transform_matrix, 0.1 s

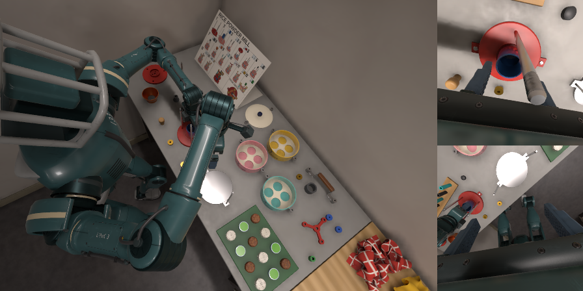R 416 -17 396, 0 0 -100, 0 -100 0, 110. L 352 238 94, -2 -2 -100, 50 -87 0, 60. Base. Camera 368 -306 1020, 10 43 -90, 100 -4 9
right matrix: 1.000 -0.001 0.001 0.416 -0.001 -1.000 0.002 -0.017 0.001 -0.002 -1.000 0.396; gripper: 0.110
left matrix: 0.868 0.497 -0.022 0.352 0.496 -0.868 -0.018 0.238 -0.028 0.004 -1.000 0.094; gripper: 0.060
base: 0.000 0.000 0.000

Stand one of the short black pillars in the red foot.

left matrix: 0.868 0.496 -0.024 0.352 0.496 -0.868 -0.017 0.238 -0.029 0.003 -1.000 0.141
